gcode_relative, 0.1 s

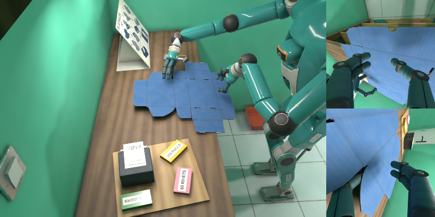R 690 -96 45, 27 82 -51, 16 48 86, 45, tips 0 -32 146, 12 30 146, -12 30 146. L 437 -12 58, 34 -47 -82, 16 88 -44, 46, tips 0 32 145, 12 -31 147, -12 -31 147. Base. Camera 694 1060 907, 2 -73 -68, -100 3 -6

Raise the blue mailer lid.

T1 G91 G1 X0.0 Y0.0 Z0.0 A0.0 B0.0 C0.0 S45.4
T2 G91 G1 X23.8 Y-4.0 Z-4.4 A0.5 B-6.4 C-0.1 S45.8
